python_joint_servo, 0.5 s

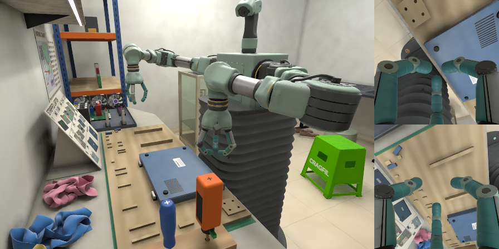R joints 102 60 -91 105 -122 120 57, 463 -341 203, -1 1 -100, -61 80 1, 54, tips 0 -35 146, 30 17 147, -30 17 146. L joints 87 63 -81 140 -125 116 37, 331 266 146, 0 0 -100, 100 -1 0, 19, tips 0 17 132, 15 -9 133, -15 -9 133. Torso joints 337. Base. Camera 659 809 467, -37 -87 -33, -92 39 0
right.servo_j([1.775, 1.042, -1.593, 1.825, -2.134, 2.088, 1.002])
right.gripper.move(0.054)
right.move_thumb(0.000, -0.035, 0.146)
right.move_index(0.030, 0.017, 0.147)
right.move_middle(-0.030, 0.017, 0.146)
left.servo_j([1.522, 1.102, -1.416, 2.435, -2.187, 2.033, 0.644])
left.gripper.move(0.019)
left.move_thumb(0.000, 0.017, 0.132)
left.move_index(0.015, -0.009, 0.133)
left.move_middle(-0.015, -0.009, 0.133)
torso.move(0.337)
base.move(0.000, 0.000, 0.000)

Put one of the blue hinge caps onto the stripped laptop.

right.servo_j([1.603, 0.877, -1.583, 1.324, -2.181, 1.925, 1.089])
right.gripper.move(0.055)
right.move_thumb(0.000, -0.036, 0.146)
right.move_index(0.030, 0.018, 0.147)
right.move_middle(-0.031, 0.018, 0.147)
left.servo_j([1.759, 1.106, -1.360, 2.312, -2.049, 2.235, 0.440])
